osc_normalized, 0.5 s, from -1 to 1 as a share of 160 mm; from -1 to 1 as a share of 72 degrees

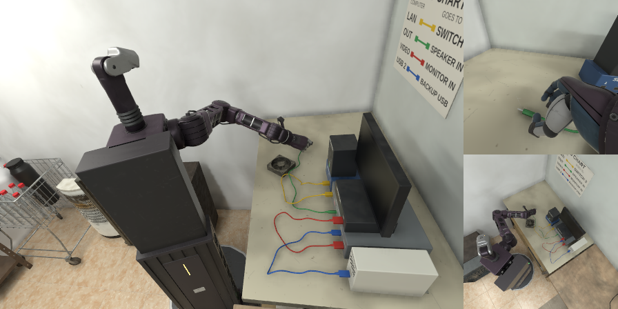R 207 -617 910, 45 -33 -83, -59 -81 0, 16, tips 14 20 91, 14 59 91, 5 36 63, -8 33 56, -18 33 50. Base. Camera -642 -239 1632, 79 -4 -62, -19 -97 -18

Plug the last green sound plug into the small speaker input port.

[0.002, -0.003, 0.003, 0.000, 0.000, 0.000, 0.61, 0.000, 0.000, 0.000, 0.000, 0.000, 0.000, 0.000, 0.000, 0.000, 0.000, 0.000, 0.000, 0.000, 0.000, 0.000, 0.000, 0.000, 0.000]
